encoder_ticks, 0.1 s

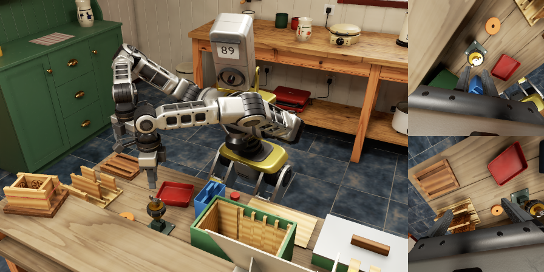R joints 141 36 -126 99 -52 85 -132, 420 -182 991, 0 0 -100, 0 100 0, 110. L joints 128 -1 -125 54 -40 89 -10, 514 15 1002, 0 0 -100, -79 -61 0, 27. Torso joints 275. Base. Camera 1100 675 1687, -67 -53 -52, -61 79 -2
3652,2463,618,3179,1461,3010,549,110,3501,2035,622,2664,1597,3058,1933,27,275,0,0,2048

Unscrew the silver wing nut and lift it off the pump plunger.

3651,2462,618,3178,1461,3010,548,110,3488,2044,618,2698,1586,3025,1939,27,275,0,0,2048
